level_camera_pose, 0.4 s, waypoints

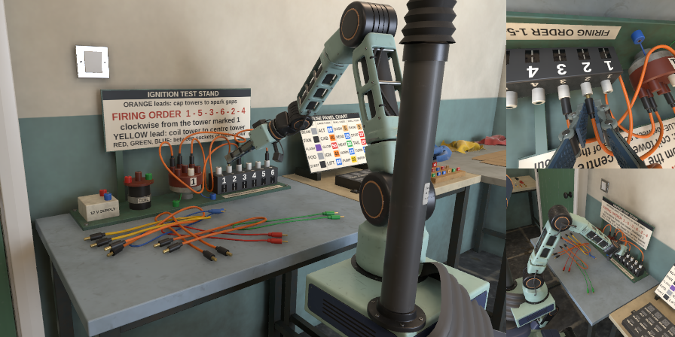R -61 261 1259, -70 54 47, -55 0 -83, 13. Base. Camera 387, 0 23 97, 100 -2 0
R485565565430554547445500417013 B500500500

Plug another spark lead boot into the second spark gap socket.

R485567565430555546445500417000
